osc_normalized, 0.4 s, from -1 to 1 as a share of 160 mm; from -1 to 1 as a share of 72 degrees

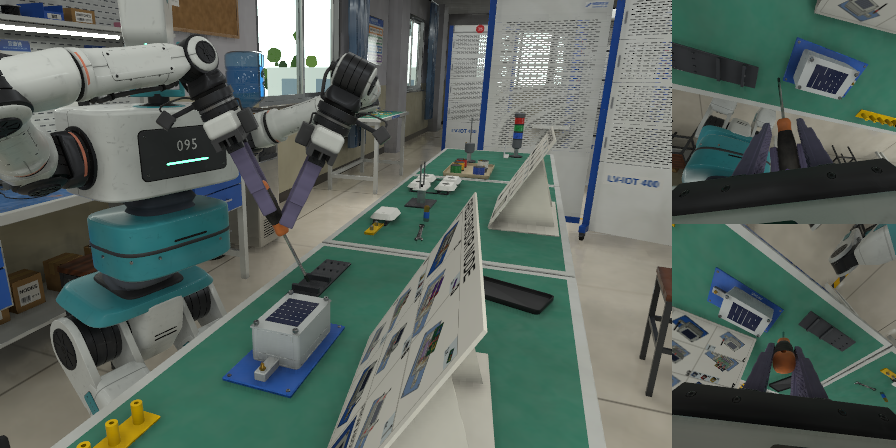R 381 -17 215, 32 28 -91, -65 76 1, 33. L 407 6 193, -33 -28 -90, 65 -76 1, 44. Base. Camera 959 -608 427, -57 77 -29, 81 59 1

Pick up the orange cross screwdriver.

[0.000, 0.000, 0.000, 0.000, 0.000, 0.000, 0.99, 0.086, 0.113, 0.208, 0.046, -0.068, -0.139, 0.23, 0.000, 0.000, 0.000]
